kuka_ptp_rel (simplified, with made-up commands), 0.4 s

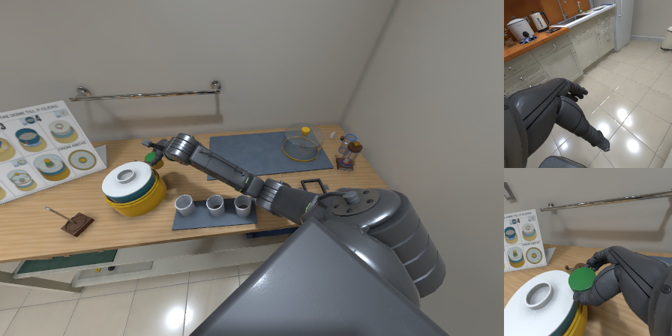R joints 37 14 -31 97 12 -66 84, 649 -56 172, 39 64 -66, 85 -52 0, 40, tips 13 12 105, 20 65 105, 5 64 105, -8 35 47, -18 35 43. L joints -40 142 11 140 -99 76 34, 340 361 151, 36 20 -91, 59 -81 5, 81, tips 13 10 103, 18 -89 104, 3 -90 105, -11 -90 102, -24 -88 86. Torso joints 741. Base. Head -40 49. Camera 114 -49 589, 50 -43 -75, -64 -77 0

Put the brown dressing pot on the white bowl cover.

R: PTP_REL {A1 10.45, A2 -2.90, A3 -9.86, A4 -12.06, A5 8.47, A6 7.18, A7 -1.09}
R: GRIP(25.4)
L: PTP_REL {A1 -0.09, A2 0.00, A3 -0.01, A4 0.05, A5 -0.11, A6 -0.02, A7 0.14}
